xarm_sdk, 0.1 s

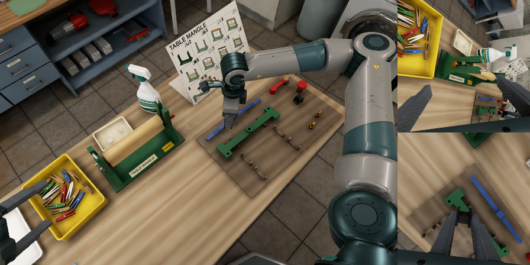R 402 -555 215, 0 0 -100, 22 -98 0, 28. L 797 -77 299, 1 -79 -62, 1 -62 79, 128. Base. Camera 313 -73 994, 20 -45 -87, -94 -34 -4
right.set_servo_cartesian([401.6, -555.2, 215.0, -179.9, 0.3, 12.7])
right.set_gripper_position(186)
left.set_servo_cartesian([797.4, -76.5, 298.7, 128.2, 0.1, 0.9])
left.set_gripper_position(850)
base.move(0.0, 0.0, 0.0)

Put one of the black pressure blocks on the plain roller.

right.set_servo_cartesian([460.5, -514.3, 236.9, -179.8, 0.3, 6.7])
right.set_gripper_position(3)
left.set_servo_cartesian([797.1, -76.3, 298.8, 128.2, 0.1, 0.9])
base.move(0.0, 0.1, 0.0)
